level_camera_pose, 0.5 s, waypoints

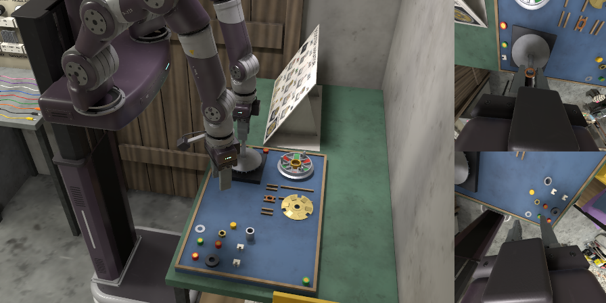R -30 795 834, 0 100 0, 39 0 -92, 40. L 33 837 1076, 0 100 0, -21 0 -98, 23. Base. Camera 1849, -1 65 76, 100 2 0
R492699459500600500539500408040 L508709519500600500479500402023 B500500500

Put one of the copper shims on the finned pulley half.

L508715519500600500479500402015
